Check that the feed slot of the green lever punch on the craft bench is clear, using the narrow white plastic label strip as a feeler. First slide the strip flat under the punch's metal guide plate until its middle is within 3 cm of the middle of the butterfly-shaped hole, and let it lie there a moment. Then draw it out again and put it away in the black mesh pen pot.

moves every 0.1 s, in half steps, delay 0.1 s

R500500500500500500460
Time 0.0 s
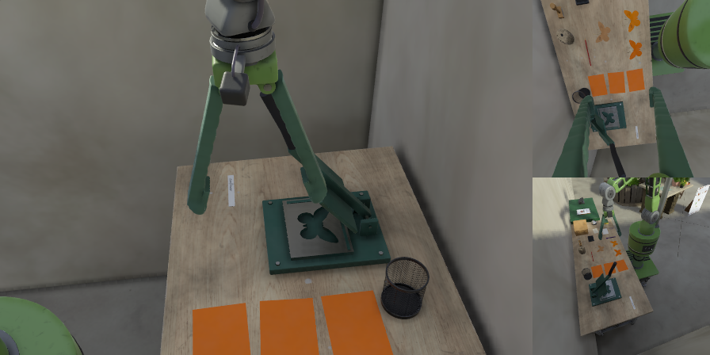C542 R489618370500600500400500492140e406506332

R494504505500502500460
R485512514500506500460
R468526531500512500500
R453540545500520500460
R440550555500524500460
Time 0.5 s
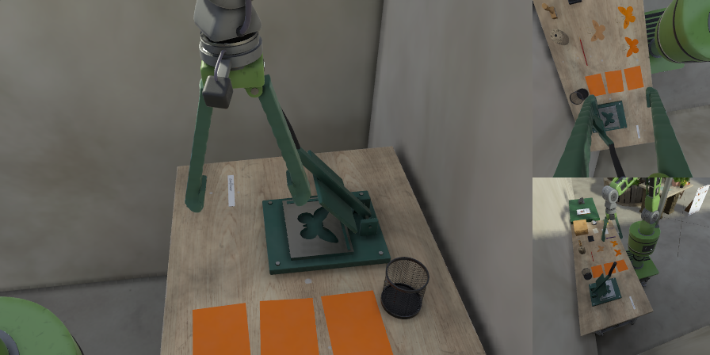C542 R484623375500600500400500499121e405506333

R436552560503526501460
R435554562503526501460
R435554562503526501460
R435554562503526501460
R434554561503526501460
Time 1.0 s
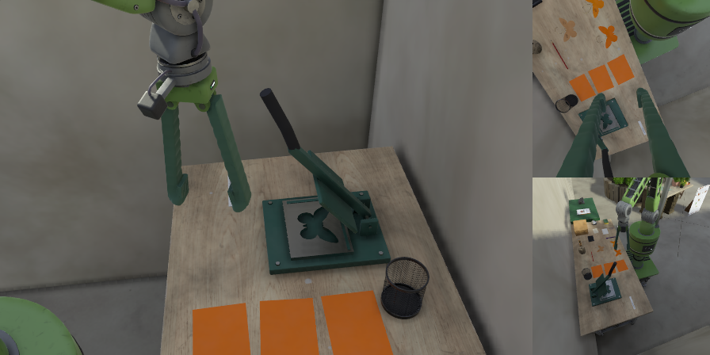C542 R467637391501600499403501524076e403506337

R436556562503528501460
R443556565504528503467
R460558570504528503500
R480560574504530503500
R498564579503532501500
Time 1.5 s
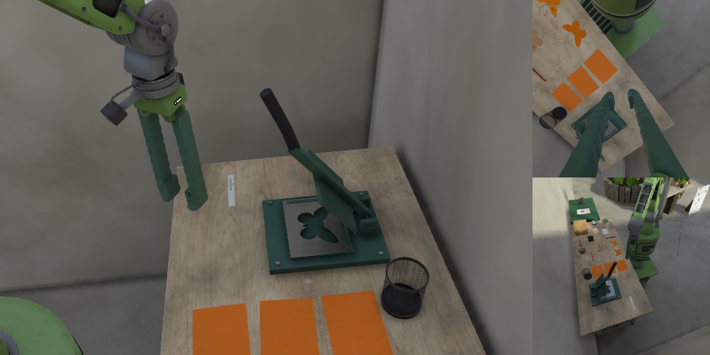C542 R452653409501600499413501549031e406509348

R513566583503532501500
R517566583503532501500
R520564584504532500500
R520564584504532500500
R520566584504534498500
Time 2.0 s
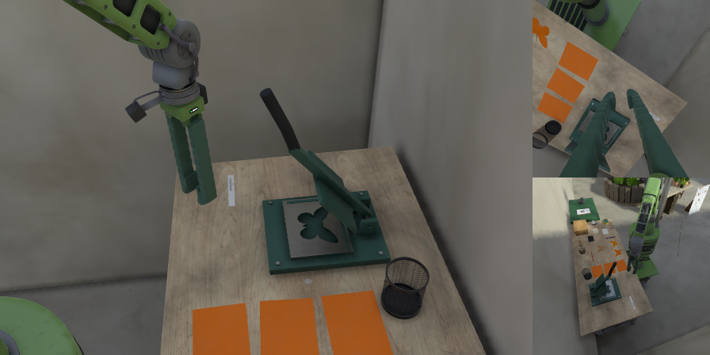C542 R455671432500600498431501573030e417521371

R520566584504534498500
R518566584504532498500
R520566584504532498500
R520566584504532498500
R520566584504532500500
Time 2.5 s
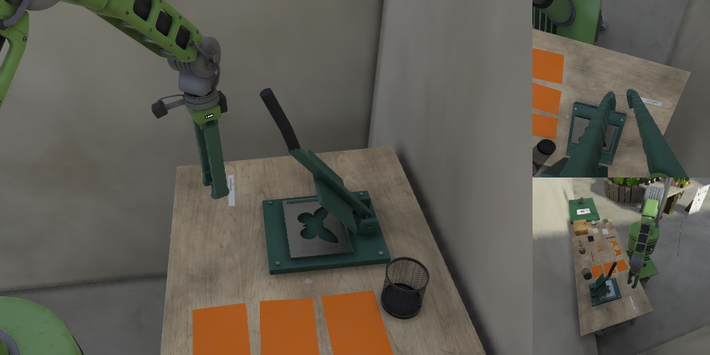C542 R460689454500600498457502590030e424540391

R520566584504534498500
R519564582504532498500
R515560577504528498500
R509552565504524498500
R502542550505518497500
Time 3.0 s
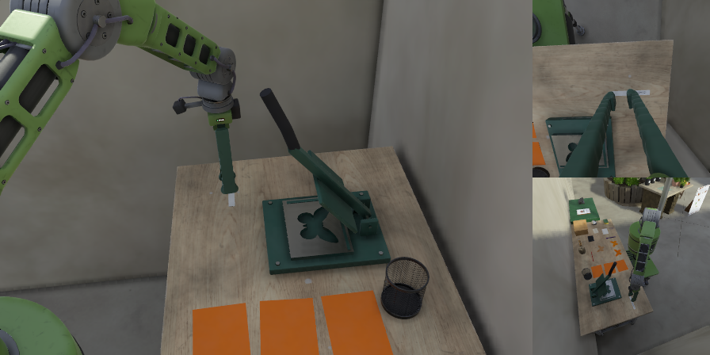C542 R464706475499600498485502599030e429564407

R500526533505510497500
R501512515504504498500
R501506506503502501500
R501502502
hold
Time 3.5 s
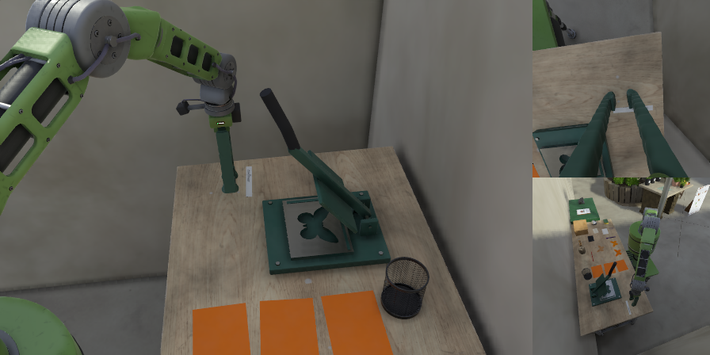C542 R464711482500600499492500600030e429573411

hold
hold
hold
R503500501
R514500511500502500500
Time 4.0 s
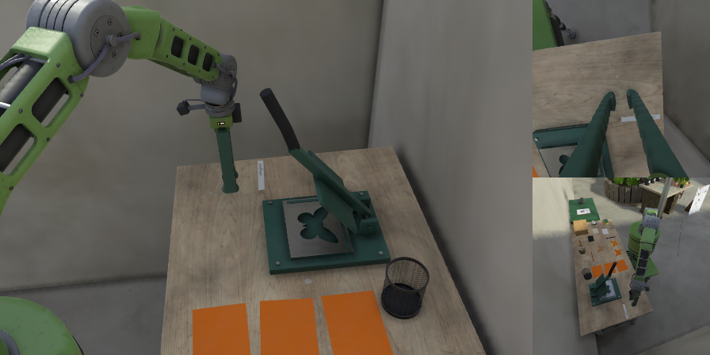C542 R464711482500600500492500600030e429573411

R530502521500504500500
R547504533500506500500
R557506539500506500500
R558506543500506500500
R556506542502506499500
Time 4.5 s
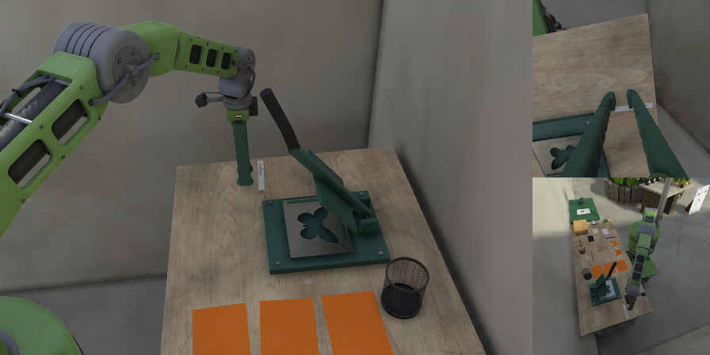C542 R475712489499600499496501600030e433585413

R542512531
R527518518501502497500
R513520509501502497500
R504516505
hold
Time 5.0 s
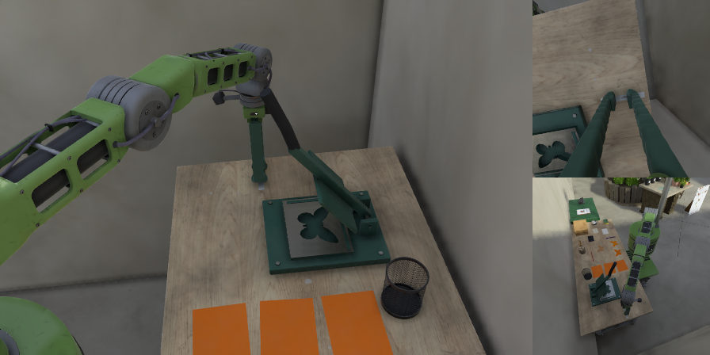C542 R483715495500600499499501600030e437609414

hold
hold
hold
R485504501
R469504499
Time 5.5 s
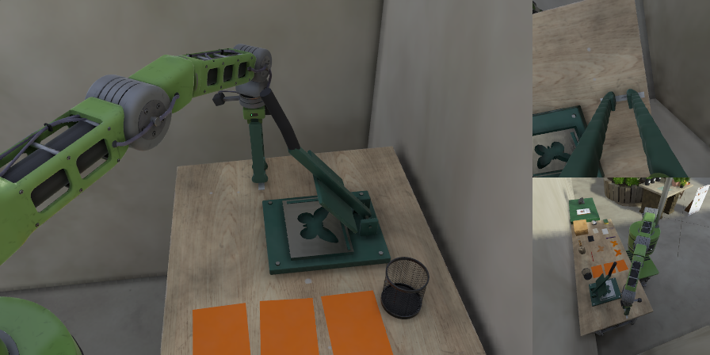C542 R483716495500600500499500600030e437608414

R454506496
R448506494
R444506494
R443506496
R443506496
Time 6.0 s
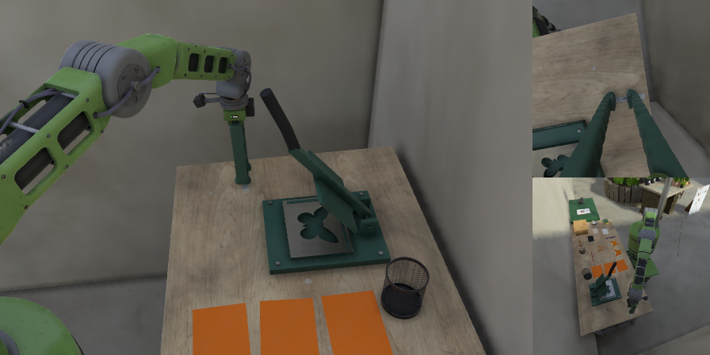C542 R470716494500600500499500600030e432593415

R445504496
R444504494
R445506496
R447504496
R445506496
